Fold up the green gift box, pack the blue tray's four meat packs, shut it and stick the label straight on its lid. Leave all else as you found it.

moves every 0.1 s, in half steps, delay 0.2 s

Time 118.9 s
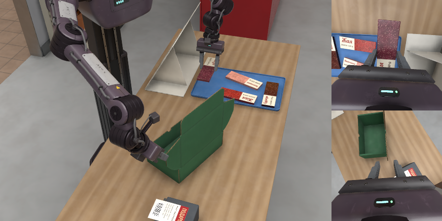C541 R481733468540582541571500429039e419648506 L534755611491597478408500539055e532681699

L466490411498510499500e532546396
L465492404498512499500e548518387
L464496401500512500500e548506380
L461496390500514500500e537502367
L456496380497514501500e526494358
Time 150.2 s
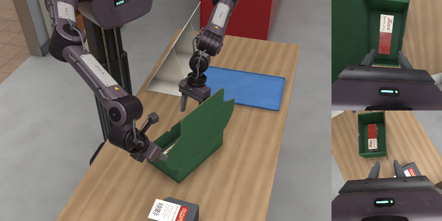C541 R481733468540582541571500430039e418647506 L510746532482596481429501570058e551670613

L599452520497500505500e530452547
L618484499497500505500e515474527
L627502487497500505500
L620504483495500504500
L571502492
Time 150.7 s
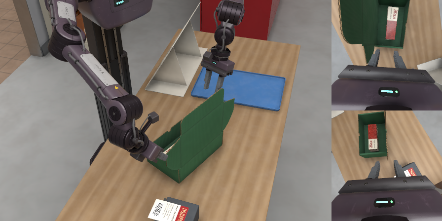C541 R481732468540582541571500430039e418647506 L533730540478595478429500571040e562655627

L521500500
hold
hold
hold
hold
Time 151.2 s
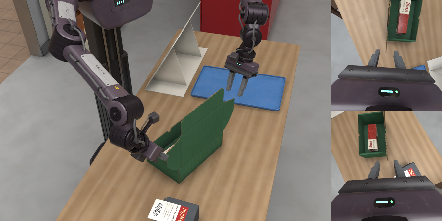C541 R481732468540582541571500430039e418647506 L549730537476594476429500571040e562654628

R500498507 L499500502
L497500501
hold
hold
hold
